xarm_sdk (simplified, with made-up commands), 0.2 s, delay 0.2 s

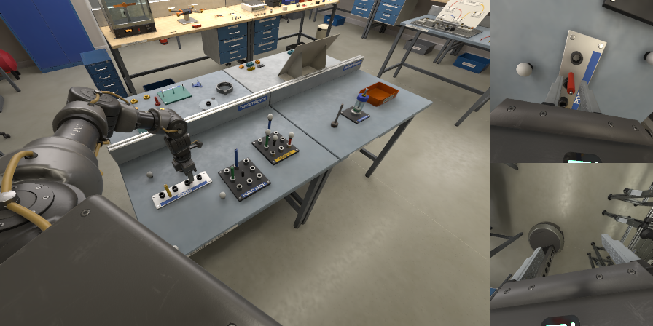R 390 -498 374, 0 0 -100, 0 -100 0, 110. L 465 540 55, 0 0 -100, -38 -92 0, 32. Base. Head 32 49. Camera 117 41 777, 56 35 -75, 52 -85 0
right.set_servo_cartesian([390.4, -498.1, 374.0, 180.0, 0.0, 0.0])
right.set_gripper_position(850)
left.set_servo_cartesian([464.7, 540.0, 55.4, 179.9, 0.0, -22.4])
left.set_gripper_position(245)
base.move(0.0, 0.0, 0.0)
head.move(31.6, 48.7)

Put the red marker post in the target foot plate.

right.set_servo_cartesian([390.6, -498.2, 373.8, 180.0, 0.0, 0.0])
left.set_servo_cartesian([464.9, 540.2, 56.2, 179.9, -0.1, -22.4])
left.set_gripper_position(0)
head.move(31.5, 48.7)
